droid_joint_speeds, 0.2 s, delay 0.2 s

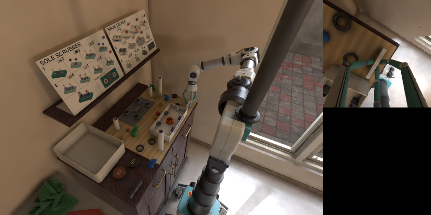R joints 75 95 -98 107 -96 67 15, 329 -487 43, 0 0 -100, -100 3 0, 16, tips 0 -17 200, 10 7 200, -12 7 199. Torso joints 495. Base. Camera 44 551 1019, 33 -64 -69, -89 -46 0

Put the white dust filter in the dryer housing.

[0.00, 0.00, 0.00, 0.00, 0.00, 0.00, 0.00, 0.98, 0.000, 0.028, -0.009, -0.043, -0.024, -0.015, 0.018, -0.011, -0.011, 0.000, 0.000, 0.000, 0.00]
